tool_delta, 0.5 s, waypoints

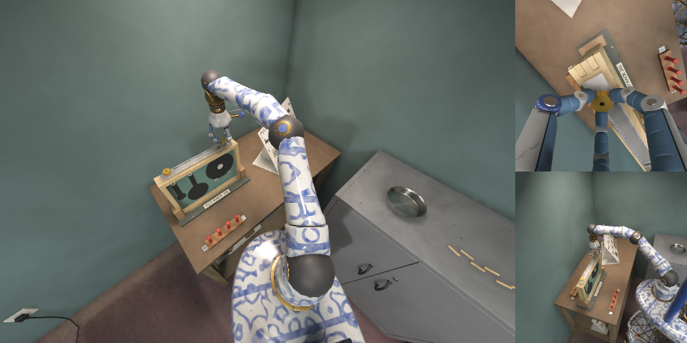R -152 516 600, 0 100 0, -33 0 -94, 24, tips 0 -18 146, 17 11 146, -18 11 146. Base. Camera 835, 0 78 63, 100 0 0

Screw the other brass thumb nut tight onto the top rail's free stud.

R501501503500500512485t500511495i484492491m517491491 B500500500
